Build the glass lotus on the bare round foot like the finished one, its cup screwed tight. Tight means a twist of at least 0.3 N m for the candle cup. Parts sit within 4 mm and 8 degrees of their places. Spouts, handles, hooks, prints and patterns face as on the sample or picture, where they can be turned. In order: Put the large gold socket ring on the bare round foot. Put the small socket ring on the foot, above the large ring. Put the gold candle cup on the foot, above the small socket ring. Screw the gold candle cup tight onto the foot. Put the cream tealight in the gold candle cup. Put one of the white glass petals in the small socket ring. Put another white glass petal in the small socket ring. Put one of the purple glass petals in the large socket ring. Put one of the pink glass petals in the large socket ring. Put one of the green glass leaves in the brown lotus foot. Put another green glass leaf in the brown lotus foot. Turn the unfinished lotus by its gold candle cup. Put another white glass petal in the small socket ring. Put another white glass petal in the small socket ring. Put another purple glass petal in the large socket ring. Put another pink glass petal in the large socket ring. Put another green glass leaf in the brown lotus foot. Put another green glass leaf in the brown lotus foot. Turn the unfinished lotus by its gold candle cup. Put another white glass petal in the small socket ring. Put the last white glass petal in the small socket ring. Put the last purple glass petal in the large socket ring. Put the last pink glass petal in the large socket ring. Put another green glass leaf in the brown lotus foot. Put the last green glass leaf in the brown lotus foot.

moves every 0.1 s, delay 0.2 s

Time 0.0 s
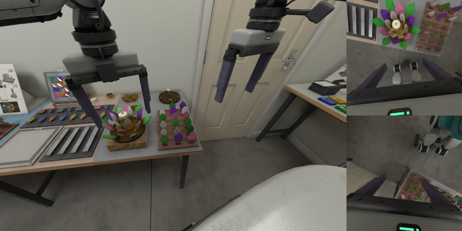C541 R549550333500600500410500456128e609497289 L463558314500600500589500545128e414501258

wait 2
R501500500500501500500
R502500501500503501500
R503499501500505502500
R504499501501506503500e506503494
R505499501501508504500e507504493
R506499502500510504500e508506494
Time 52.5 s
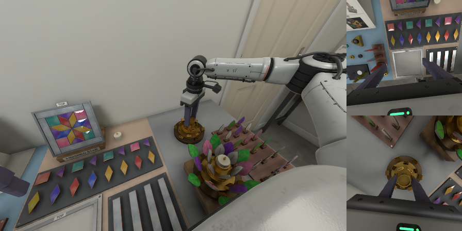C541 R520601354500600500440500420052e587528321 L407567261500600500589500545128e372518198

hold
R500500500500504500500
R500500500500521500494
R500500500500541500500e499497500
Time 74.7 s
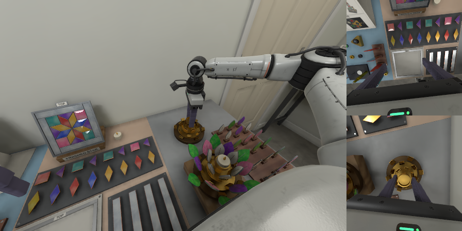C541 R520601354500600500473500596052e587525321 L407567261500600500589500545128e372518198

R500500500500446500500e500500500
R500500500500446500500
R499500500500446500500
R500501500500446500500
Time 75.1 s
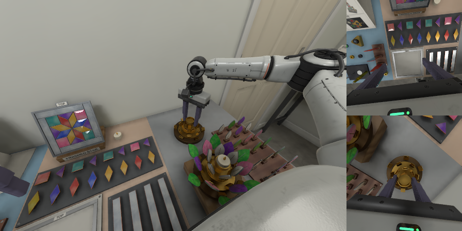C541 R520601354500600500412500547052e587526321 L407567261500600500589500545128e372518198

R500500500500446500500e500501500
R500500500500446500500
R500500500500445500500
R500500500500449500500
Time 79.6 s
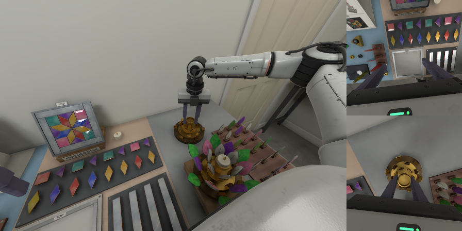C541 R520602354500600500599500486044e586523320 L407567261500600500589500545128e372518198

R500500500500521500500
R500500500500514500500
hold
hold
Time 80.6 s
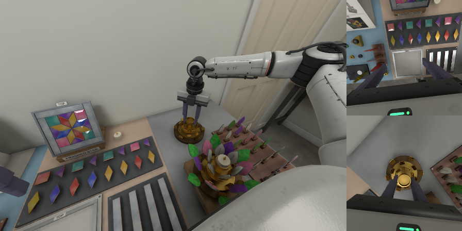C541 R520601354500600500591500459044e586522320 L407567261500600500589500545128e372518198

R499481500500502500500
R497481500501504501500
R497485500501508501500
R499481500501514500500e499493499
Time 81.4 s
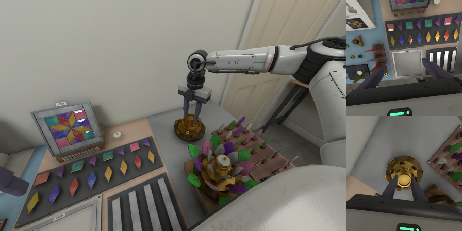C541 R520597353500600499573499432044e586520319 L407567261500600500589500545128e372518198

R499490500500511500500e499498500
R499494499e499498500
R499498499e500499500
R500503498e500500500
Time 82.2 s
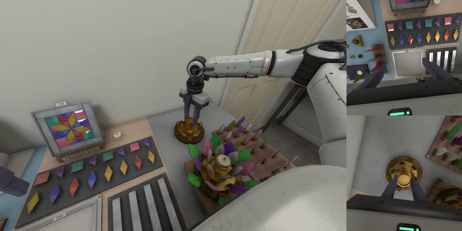C541 R520602354500600499563499422044e586522320 L407567261500600500589500545128e371518198

hold
R500491499
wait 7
R500491499500500500511
R500499499
hold
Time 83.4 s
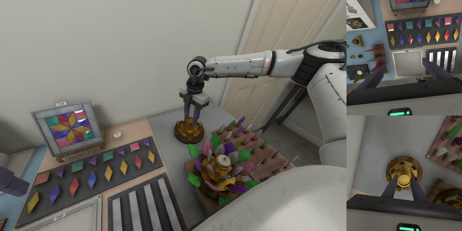C541 R520602354500600499563499423044e586522320 L407567261500600500589500545128e372518198

hold
hold
hold
hold
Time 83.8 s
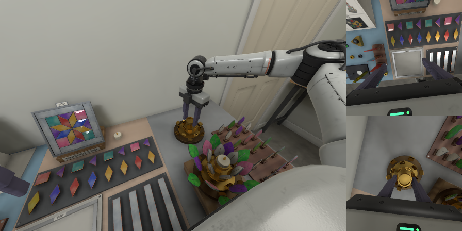C541 R520601354500600500563500423055e586522320 L407567261500600500589500545128e372518198

R501497499500501500500
R500490499
R497484500
R493482500
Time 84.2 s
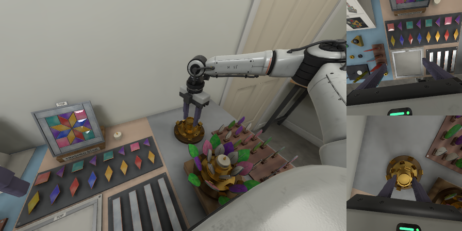C541 R520599354500600500563500422055e586521320 L407567261500600500589500545128e372518198

R483484498499502501500
R472488496499505501500
R460493495498508503500
R451498493497512504500
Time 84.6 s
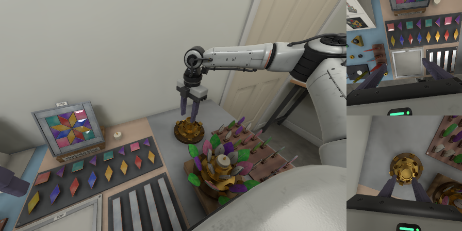C541 R511592353498600499559500419055e581518321 L407567261500600500589500545128e372518198

R447501493496515506500
R445502493497515506500e465498506
R444504493498515507500
R444504494498516507500
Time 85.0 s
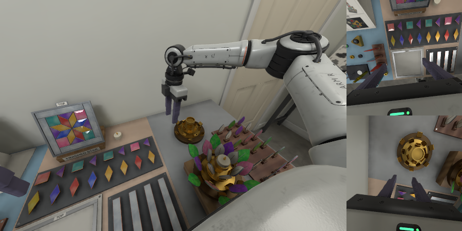C541 R487593350490599495540499408055e566518325 L407567261500600500589500545128e372518198

R445505494498516507500
R445505494499515507500
R444506495499515508500
R445507495499516508500
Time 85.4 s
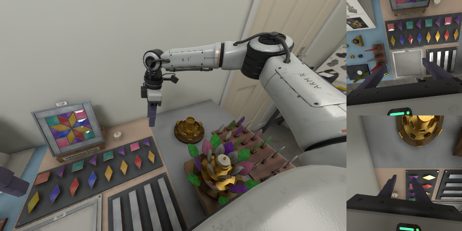C541 R466594347480598496520500402055e550519326 L407567261500600500589500545128e372518198

R446509496500515507500
R447511496501515507500
R452513497501512506500
R460515498501508504500
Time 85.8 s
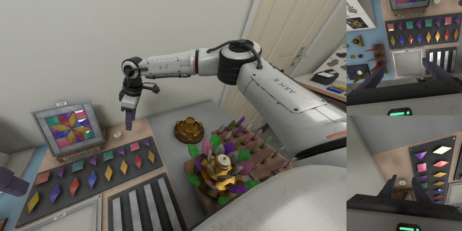C541 R442598345470595500497499400055e534523324 L407567261500600500589500545128e372518198

R473516499
R485515500501501501500
R493510501
R498504501500500501500
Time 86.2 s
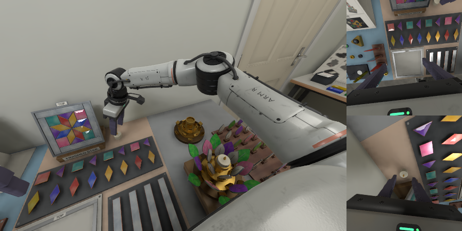C541 R430605344467594503490500401055e523528321 L407567261500600500589500545128e372518198

hold
hold
R500501500
R498506501
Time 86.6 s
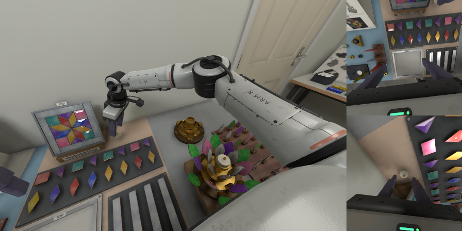C541 R429606345466594503490500401055e523529321 L407567261500600500589500545128e372518198

R496512502
R494517502
R493520502501501500500
R494517500
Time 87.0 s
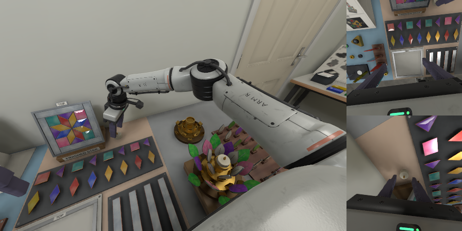C541 R427611345466594503490500401055e520532320 L407567261500600500589500545128e372518198

R496512500
R498506500
hold
hold
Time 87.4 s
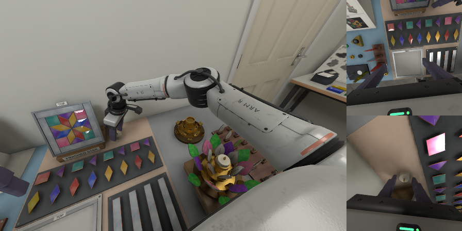C541 R426616345466594504489500401055e518536319 L407567261500600500589500545128e372518198

R500500501500500500476
hold
hold
hold
hold
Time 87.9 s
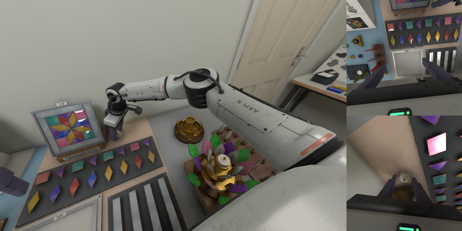C541 R425616346466594504489500401054e518536319 L407567261500600500589500545128e372518198

hold
hold
R500500500500500500495
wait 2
R501492500
R503484500
R510479501
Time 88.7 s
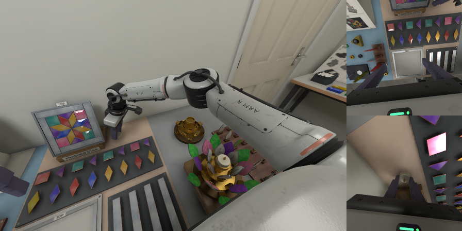C541 R426615345466594504489500401035e518535319 L407567261500600500589500545128e372518198

R520479502e521480509
R533478504e533472511
R544479504e542467510
R550481504e546468507
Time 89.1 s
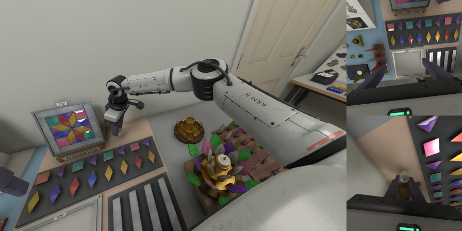C541 R432608346466594505489501401035e527526323 L407567261500600500589500545128e372518198

R552483504e548475505
R553485505
R553486505
R553486505
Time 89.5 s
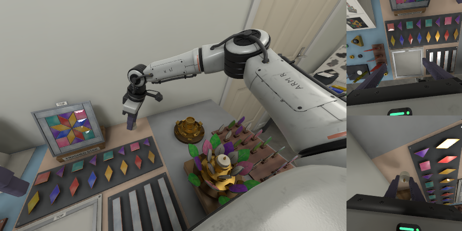C541 R453599348466594505489501401035e549515325 L407567261500600500589500545128e372518198

R553486505
R554487506
R554488506
R554489506
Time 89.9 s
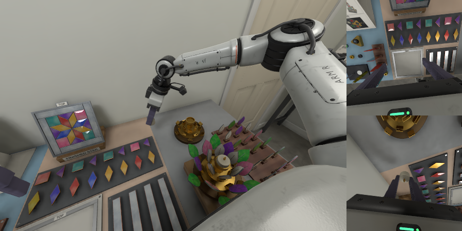C541 R476593350466594504489501401035e572513323 L407567261500600500589500545128e372519198

R554489505
R553491505
R551495505
R544500505
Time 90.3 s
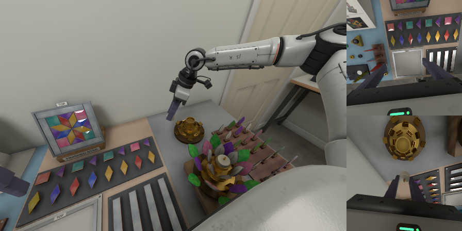C541 R500588352466594504489501401035e592516315 L407567261500600500589500545128e372519198

R534504504e522508486
R521509502
R509511501
R503509501
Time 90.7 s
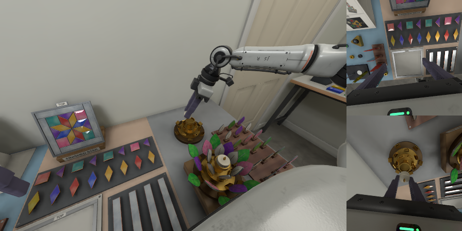C541 R517588354466594504489500401035e603519309 L407566261500600500589500545128e372518198

hold
hold
hold
hold
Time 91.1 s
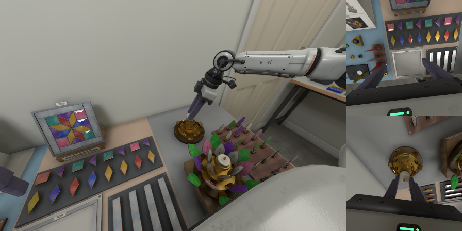C541 R519591354466594504489500401035e603520309 L407566261500600500589500545128e372518198

hold
R500500500
R500501500
R500503500
R500505500
R500505500
R500505499
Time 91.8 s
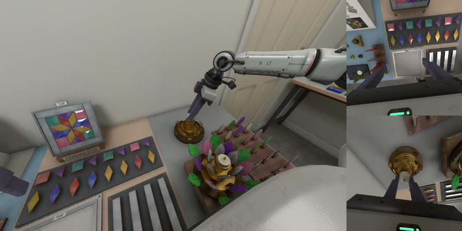C541 R519593354466594504489500401035e603520310 L407566261500600500589500545128e372518198

R500505499
R500505500
R500505500
R500504500
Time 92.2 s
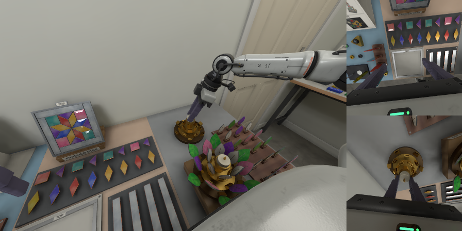C541 R519594354466594504489500401035e603521310 L407566261500600500589500545128e372518198

R500503500
hold
hold
R500500500500500500514
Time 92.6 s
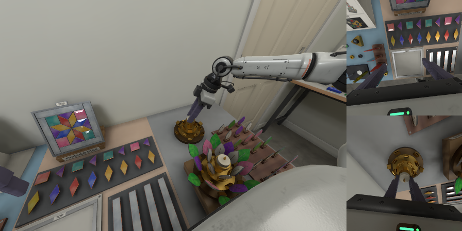C541 R519596354466594504489500401035e603521310 L407566261500600500589500545128e372518198

hold
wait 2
R500498500
R500492500
R500484500
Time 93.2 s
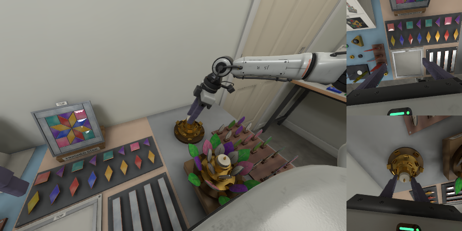C541 R519596354466594504489500401049e603521310 L407566261500600500589500545128e372518198

R501477500500498500500
R503475499500494500471
R508481498500486499500
R512489496500477497500
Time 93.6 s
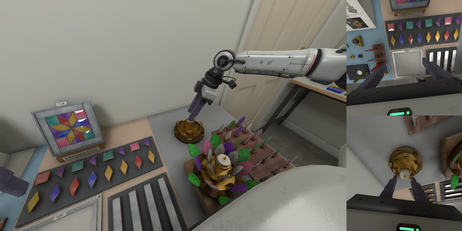C541 R519588354466594503491501400049e604520309 L407566261500600500589500545128e372518198

R515495496500469497500e494496504
R516498496501463496500e491495506
R517500496502460496500e490497507
R518502495502459496500e490499507
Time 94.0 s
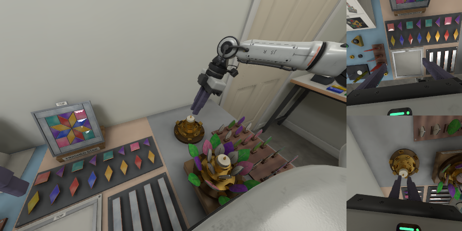C541 R524584353470595492529501404020e601519310 L407567261500600500589500545128e372518198

R518502496502458497500e491499506
R518502497503458497500e492499505
R518503498504458498500e494499504
R518504498504458498500
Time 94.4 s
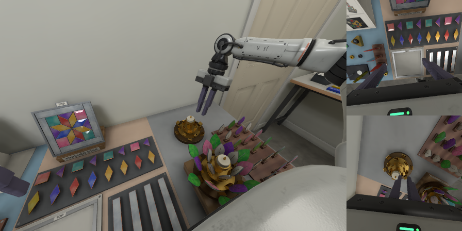C541 R532584351484597480579501439020e597518313 L407567261500600500589500545128e372518198

R518504499504458499500
R518504499504458500500
R518505500504458500500
R517505500504457501500
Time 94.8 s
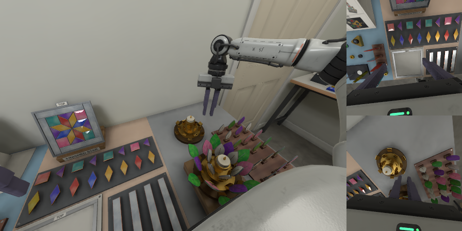C541 R540586350499598481600501498020e598519313 L407567261500600500589500545128e372518198

R516505500504457502500e511504493
R516505500503457502500e513503491
R515506500503457502500e514506490
R514506500503457503500e516507488
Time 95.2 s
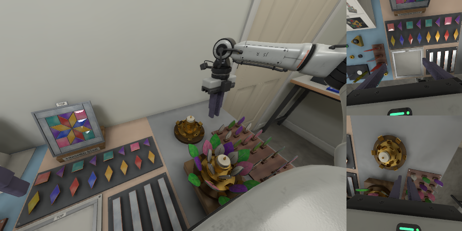C541 R547588350507599489581501558020e602521310 L407567261500600500589500545128e372518198

R514507500502457504500
R513507499501457504500
R512508499500457504500
R512510499500458504500
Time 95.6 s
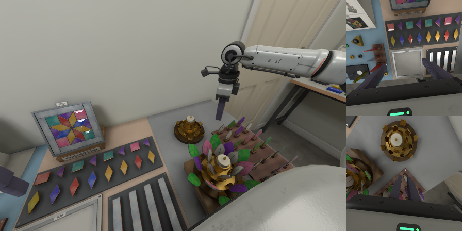C541 R554591350506600498529500596020e610526305 L407567261500600500589500545128e372518198

R511513499500463503500
R510516499500469503500
R507522499499480502500
R503526500499492500500
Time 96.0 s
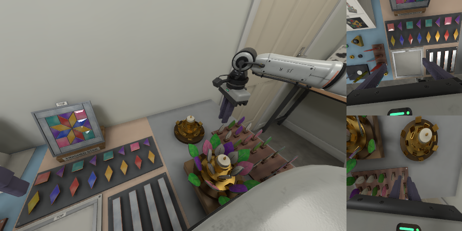C541 R559596350501600501472500596020e615531300 L407567261500600500589500545128e372518198

R501524500500498500500
R500517500
R500509500500500500500
hold
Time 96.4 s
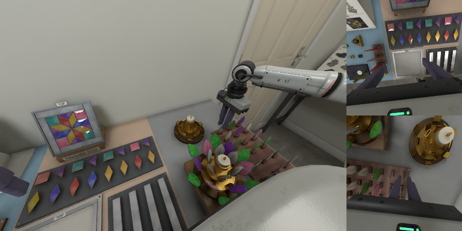C541 R560606350500600500459500591020e616533299 L407567261500600500589500545128e372518198

hold
hold
R500499499500500500480
hold
R500500500
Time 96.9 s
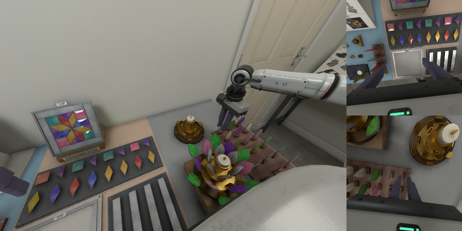C541 R560607350500600500459500591020e615533300 L407567261500600500589500545128e372518198

hold
hold
hold
R500499500
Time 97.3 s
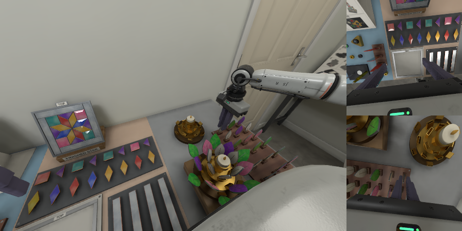C541 R560607349500600500459500591002e615533299 L407567261500600500589500545128e372518198

R500492500
R499484501500502500500
R496479502499509500500
R492477503497518499500e491487509
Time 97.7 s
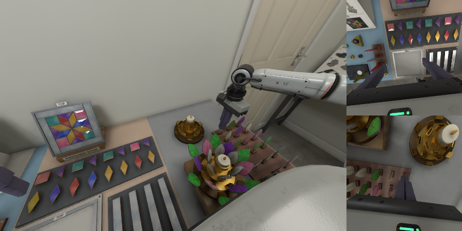C541 R560605349500600500460500591002e615532299 L407567261500600500589500545128e372518198

R487478505495528499500
R482480507494535499500
R478484509493539500500
R475486510493541501500
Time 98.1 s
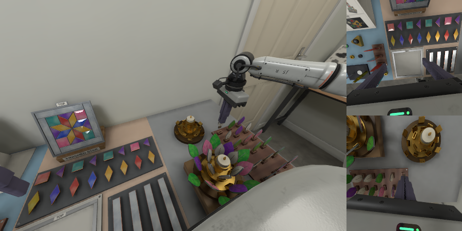C541 R556595351500600494491506599002e610527305 L407567261500600500589500545128e372518198

R472488511493542502500
R471489511494542503500e484489510
R472492511495540504500
R474496511497536505500
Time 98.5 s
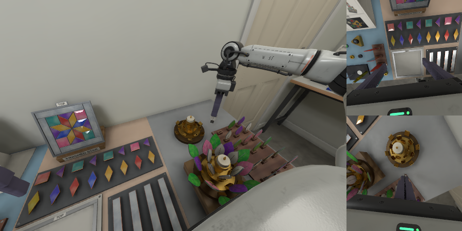C541 R544589356492599485550517585002e601522312 L407567261500600500589500545128e372518198

R478504508497529504500
R482509505498521503500
R488512502499512502500
R493513500500505501500
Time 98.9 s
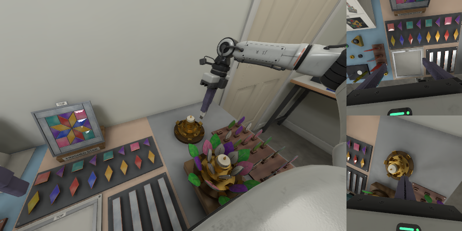C541 R534589360479597487583525550002e598522313 L407566261500600500589500545128e372518198

hold
R499503500
hold
R500500500500500500500
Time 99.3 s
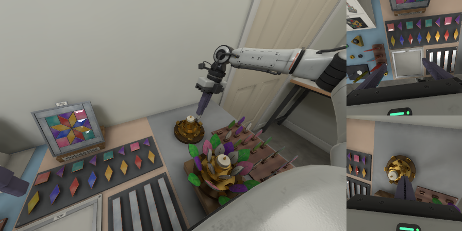C541 R531593360477597488586526544002e598523314 L407566261500600500589500545128e372518198

hold
R500501499
R500503499
R500504499
R500504499
R499505499
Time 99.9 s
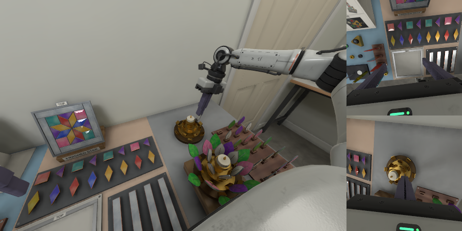C541 R531594360477597488586526544002e599524314 L407566261500600500589500545128e372518198

R499505500
R499505500
R499505499
R499504499
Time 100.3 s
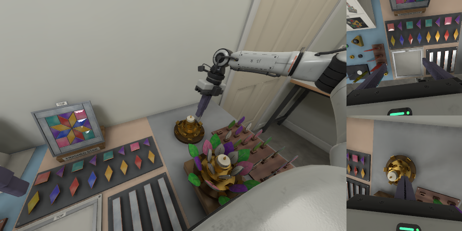C541 R530596359477597488586526544002e599524314 L407566261500600500589500545128e372518198

R499504499
R499505499
R499505499
hold
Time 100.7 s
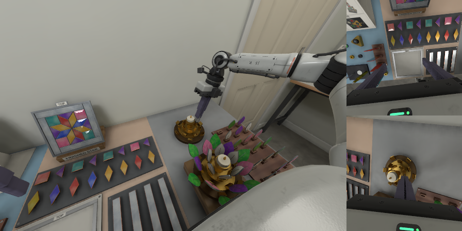C541 R530598359477597489586526544002e598525314 L407566261500600500589500545128e372518198

hold
R500500500
hold
hold
hold
